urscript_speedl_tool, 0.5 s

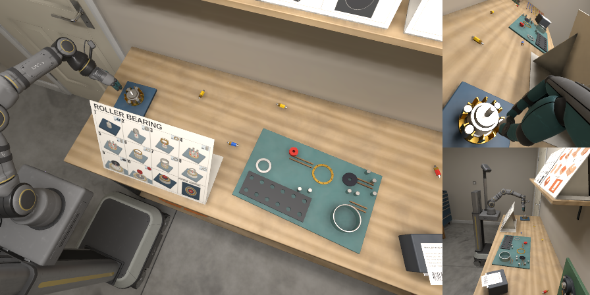R -446 879 603, 10 98 14, 81 0 -59, 4, tips 14 26 105, 14 48 106, 5 38 54. Base. Camera 1871, -5 93 36, 100 5 0

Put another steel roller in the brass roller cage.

speedl(in_tool([-0.006, -0.001, 0.038, 0.00, 0.00, 0.00]), a=5)
rq_move(255)
set_thumb([0.000, 0.000, 0.000])
set_index([0.000, 0.000, 0.000])
set_middle([0.000, 0.000, 0.000])
set_base([0.000, 0.000, 0.000])
